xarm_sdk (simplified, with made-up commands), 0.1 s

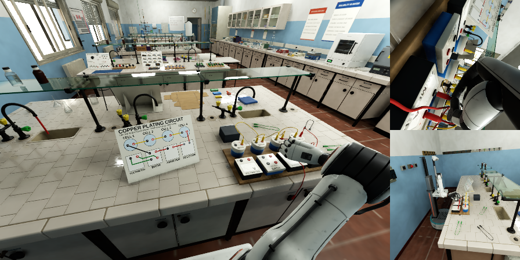R 553 -512 1016, 88 -31 -35, 35 94 3, 0, tips 24 57 155, 26 75 157, 9 61 101, -14 57 89, -30 56 80. Base. Camera 26 138 1599, 80 -15 -58, -18 -98 0
arm.set_servo_cartesian([552.8, -511.9, 1016.3, 174.6, 69.1, 154.7])
arm.set_gripper_position(0)
arm.move_thumb(24.1, 57.3, 154.9)
arm.move_index(26.4, 74.5, 157.3)
arm.move_middle(9.2, 61.3, 100.5)
arm.move_ring(-14.2, 57.1, 89.4)
arm.move_little(-29.9, 56.4, 80.4)
base.move(0.0, 0.0, 0.0)

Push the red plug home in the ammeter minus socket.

arm.set_servo_cartesian([552.1, -510.6, 1005.8, 174.7, 68.6, 154.9])
arm.move_thumb(25.2, 67.2, 149.9)
arm.move_index(28.5, 64.1, 151.3)
arm.move_middle(9.1, 61.6, 96.7)
arm.move_ring(-14.2, 57.6, 85.3)
arm.move_little(-29.3, 56.8, 78.1)
base.move(0.1, 0.1, 0.0)
